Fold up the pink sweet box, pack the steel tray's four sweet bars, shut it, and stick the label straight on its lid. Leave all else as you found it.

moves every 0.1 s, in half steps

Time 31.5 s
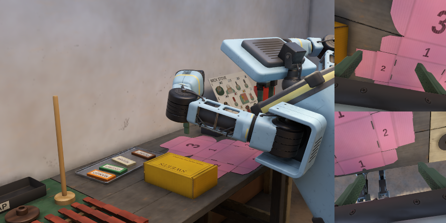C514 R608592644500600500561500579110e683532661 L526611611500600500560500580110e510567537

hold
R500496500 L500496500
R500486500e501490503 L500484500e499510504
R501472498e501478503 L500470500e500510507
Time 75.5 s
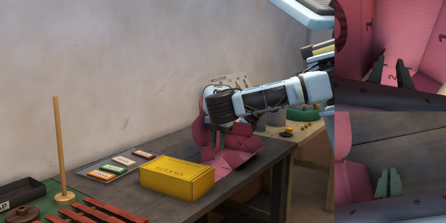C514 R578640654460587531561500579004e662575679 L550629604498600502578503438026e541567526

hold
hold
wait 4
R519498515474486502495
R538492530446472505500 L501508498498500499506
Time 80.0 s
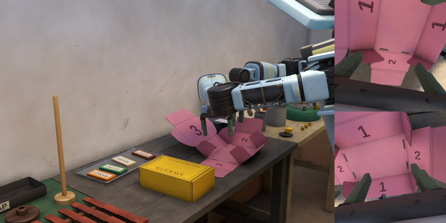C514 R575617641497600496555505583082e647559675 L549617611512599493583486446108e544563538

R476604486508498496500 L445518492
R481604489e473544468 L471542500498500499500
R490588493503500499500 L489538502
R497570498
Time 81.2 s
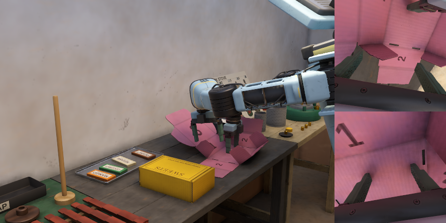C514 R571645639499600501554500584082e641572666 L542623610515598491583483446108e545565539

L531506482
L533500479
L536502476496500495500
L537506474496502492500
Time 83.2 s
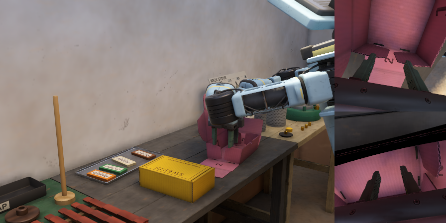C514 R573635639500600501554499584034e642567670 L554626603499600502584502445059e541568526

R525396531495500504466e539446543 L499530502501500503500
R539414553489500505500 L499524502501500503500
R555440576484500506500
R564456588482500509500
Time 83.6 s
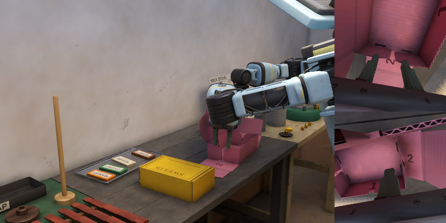C514 R581615650495600494554508584000e655558681 L554627604496600503584505445047e542568526

R566464592481500511500
R564468591479500513500e614490538
R561492589468500519500e619504527
R555520580455498528500e615528515
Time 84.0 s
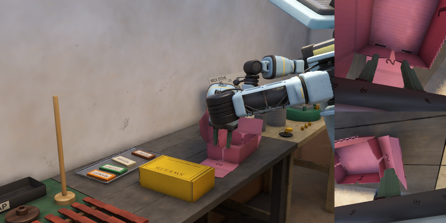C514 R595609669484596476552529580000e680557689 L554627604496600504584505445047e542568526

R532556553439498536500e589556500
R508572524434500540500
R496552509458502527500
hold
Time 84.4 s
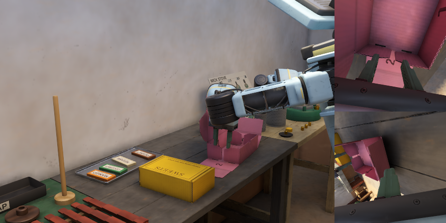C514 R600621677463573442540569561000e694569688 L554627604496600503584505445047e541568526

hold
R498504499
hold
hold
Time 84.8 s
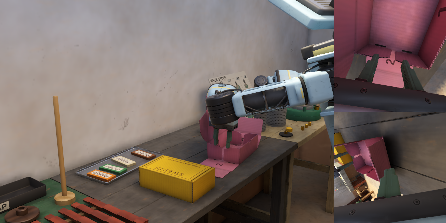C514 R600621677462572442540569560000e694569688 L554627604496600504584505445047e542568526

R498504499
R497504498
hold
hold
hold
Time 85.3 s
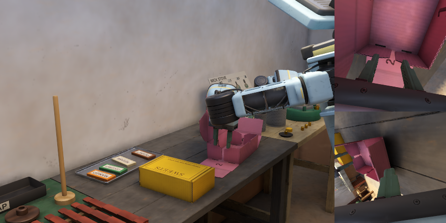C514 R600621677462572442540569561000e693570688 L554627604496600504584505445047e542568526

R480500477503500499514
R460496452507498497534
R450490442513498502500
R449488447518500512540
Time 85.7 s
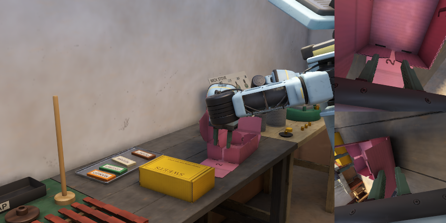C514 R593620668463575446539566565028e689570688 L554627604496600504584505445047e542568526

R445496449516502523500e487502498
R441510455515500532518e489512495
R440526464522502532500
R444540472532506524490
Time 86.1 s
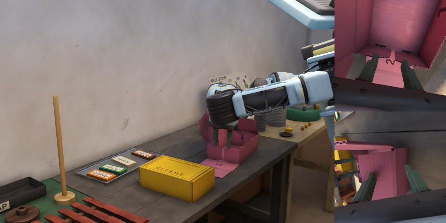C514 R581621658447573457526562574060e686572687 L554627604496600504584505445047e542568526

R457542481540510512500e469498496
R471542490544514503500e463492497
R481540497548520493496e455504492
R488542497550528483500e440516482
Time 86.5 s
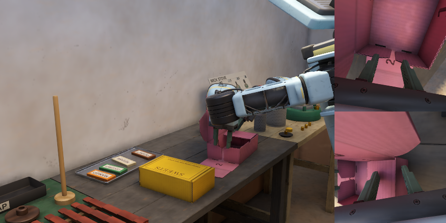C514 R574629655442580487532537587046e678572686 L554627604496600504584505445047e542568526

R494538501551532478496
R498536506546530478500
R504542508535524480494
R503540509518514488500
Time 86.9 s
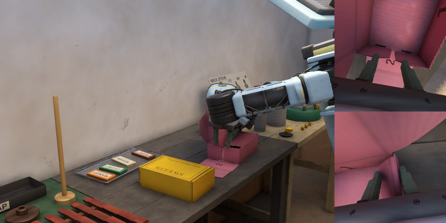C514 R574637654455586524552503585037e664576679 L554627604496600504584505445047e542568526

R502536508506504494489
R505524511
R506516509499500497490
R510514514499500497490
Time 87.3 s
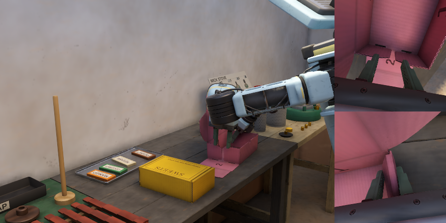C514 R575640655456586527554501584025e664578679 L554627604496600504584505445047e542568526

R511510517501500496490
R509506516502500494490
R508504513504502493490
R507504512503502495491
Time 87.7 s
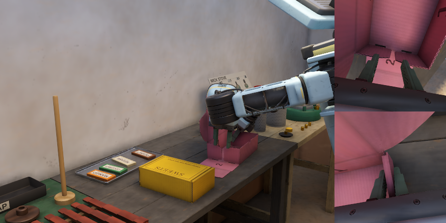C514 R576639657456586526554502584014e665577679 L554627604496600504584505445047e542568526

R504504508503500495493
hold
hold
R502518501e496500499
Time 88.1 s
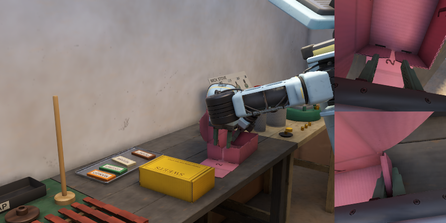C514 R576639657457586528554500584009e665577679 L554627604496600504584505445047e542568526

R500528500
R501536498
R501542498
R501544498
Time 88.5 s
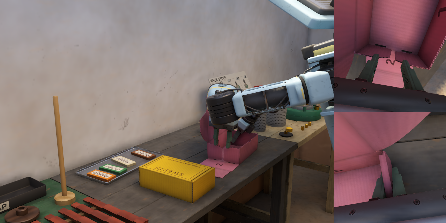C514 R576642657458586529554499584010e664578679 L554627604496600504584505445046e542568526

R500542500
R500542500
R500544500
hold
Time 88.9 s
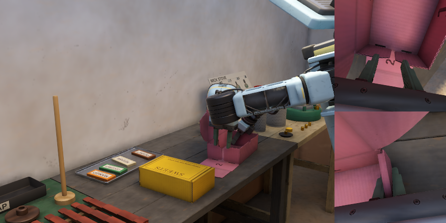C514 R576643657458586528554499584010e664578679 L554627604496600504584505445046e542568526

hold
hold
R500528500499500502497 L497496479494494494540
R500516500499500502497 L492472461491482492540
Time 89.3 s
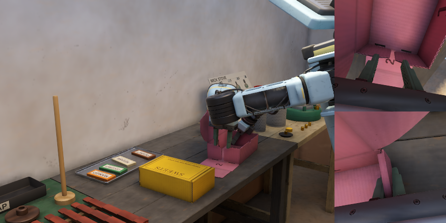C514 R576643657459587528554499584009e664578679 L554626602497600502585503447053e541568525

R499514502 L490472457494454494537
R501514503 L484482463499424497500e492492461
R509514518 L480500462498412499500
R519514532 L475508462498410499500
